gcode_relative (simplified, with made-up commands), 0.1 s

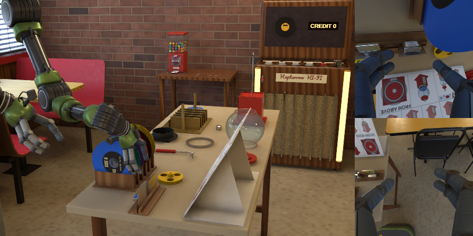R 522 -300 312, 74 4 -67, 5 -100 0, 66, tips 0 -42 145, 12 41 147, -12 41 147. L 632 50 120, 28 22 -93, 1 97 23, 65, tips 0 41 145, 12 -41 147, -12 -41 147. Base. Camera 1174 -1216 690, -29 91 -28, 95 30 -2

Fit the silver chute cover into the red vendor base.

T1 G91 G1 X0.0 Y0.0 Z0.0 A0.0 B0.0 C0.0 S66.9
T2 G91 G1 X-0.5 Y-0.2 Z-0.9 A0.3 B0.0 C-0.3 S64.8
